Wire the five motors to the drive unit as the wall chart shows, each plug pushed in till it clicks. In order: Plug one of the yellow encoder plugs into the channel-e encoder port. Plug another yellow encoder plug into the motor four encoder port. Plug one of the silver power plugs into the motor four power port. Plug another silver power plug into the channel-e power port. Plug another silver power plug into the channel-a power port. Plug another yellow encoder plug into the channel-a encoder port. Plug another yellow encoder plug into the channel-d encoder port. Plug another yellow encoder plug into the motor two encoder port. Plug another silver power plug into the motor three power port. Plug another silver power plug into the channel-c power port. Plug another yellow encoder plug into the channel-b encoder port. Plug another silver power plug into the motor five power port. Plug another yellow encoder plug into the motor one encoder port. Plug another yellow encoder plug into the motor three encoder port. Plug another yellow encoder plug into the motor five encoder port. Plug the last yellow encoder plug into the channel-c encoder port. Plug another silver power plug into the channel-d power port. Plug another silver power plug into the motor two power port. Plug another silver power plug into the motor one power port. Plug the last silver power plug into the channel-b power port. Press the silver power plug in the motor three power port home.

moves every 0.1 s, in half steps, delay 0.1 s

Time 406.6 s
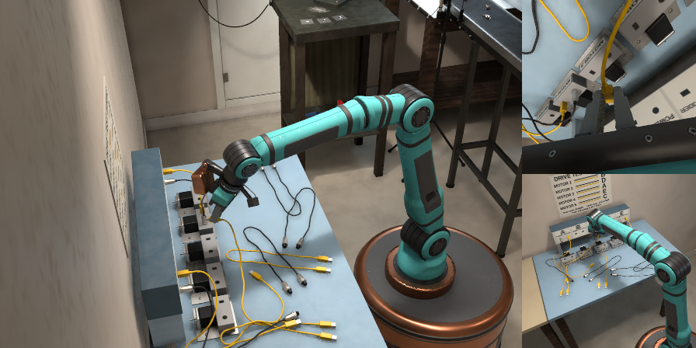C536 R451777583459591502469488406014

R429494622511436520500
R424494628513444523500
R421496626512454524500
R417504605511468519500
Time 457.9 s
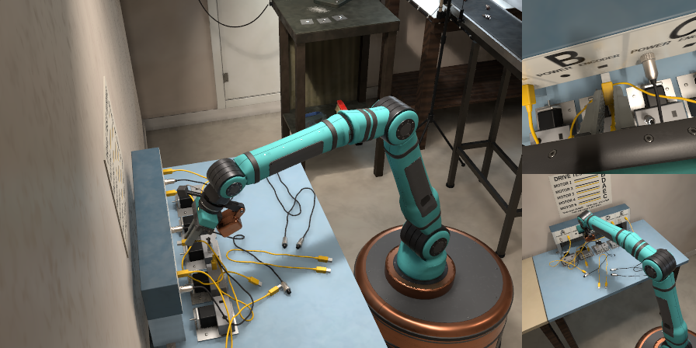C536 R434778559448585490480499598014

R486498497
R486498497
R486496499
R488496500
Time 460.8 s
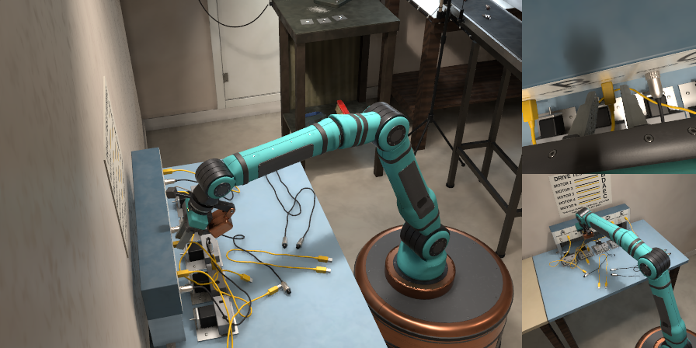C536 R429778558451586490479499598032

R534454503489504504500
R562436505480512498500
R592446501469522483500
R611476497459530468500
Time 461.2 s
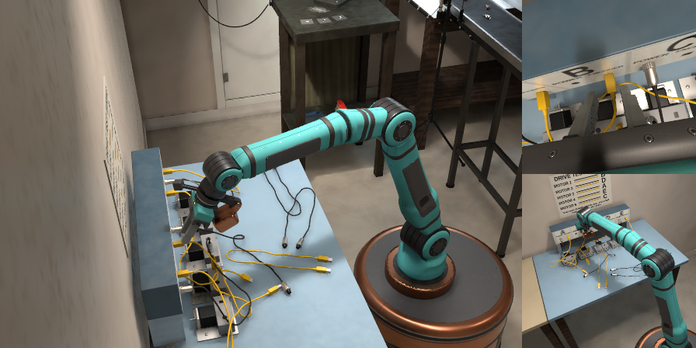C536 R435772558449585486482505598032

R615510492454536456500
R610530488452540446500
R605534489453542442500
R600532487454544439500
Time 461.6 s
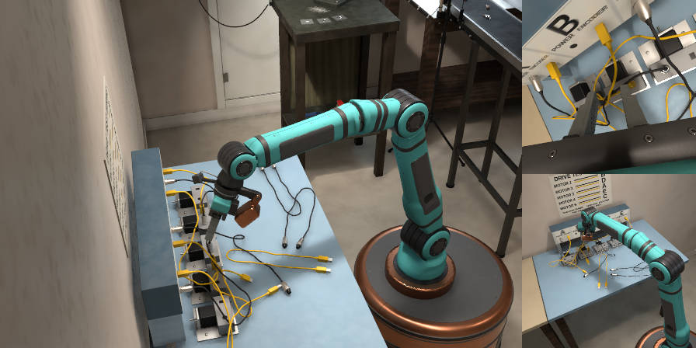C536 R453772556465590473507531595032

R595530489458544436500
R594528490461542435500
R594526490463542434500
R593526488465540433500
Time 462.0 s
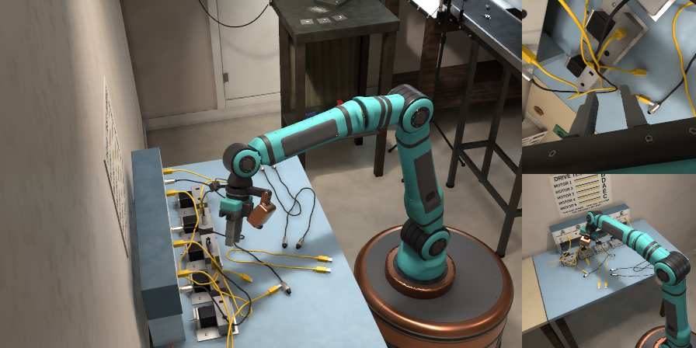C536 R468778554488590457542543580032

R596526489468540431500
R597526489470538427500
R604528491474534425500
R610532488476532425500
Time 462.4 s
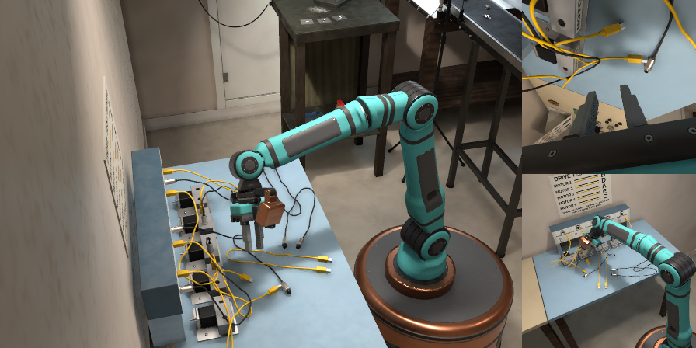C536 R483782552510581442573533559032

R602540491481526431500
R585550493487520439500
R557554498494512455500
R532550499499506472500
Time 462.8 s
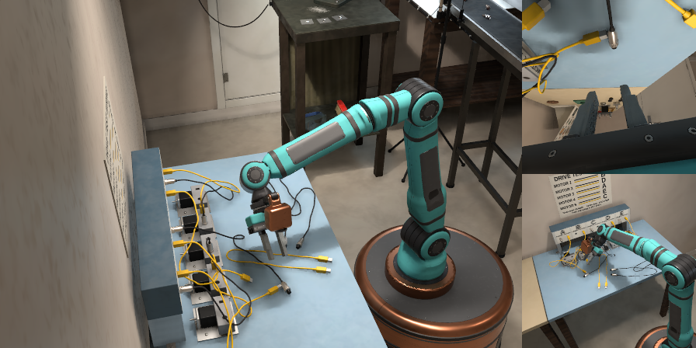C536 R499789550529567432589508545032

R513532500
hold
R504504502501500498500
hold
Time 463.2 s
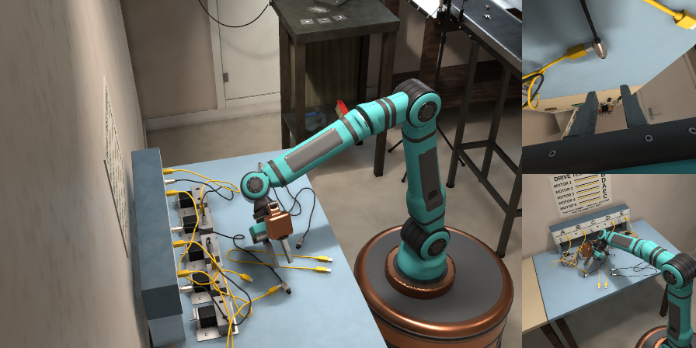C536 R502795550533565431590500544032

R501498503
hold
R501498503500500500496
R500504504
R498508508
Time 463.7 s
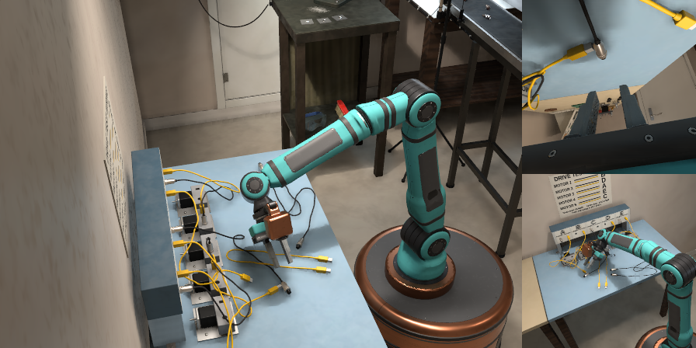C536 R502795550533565431590500544028

R497514510
R497516510
R499520506
R500520504
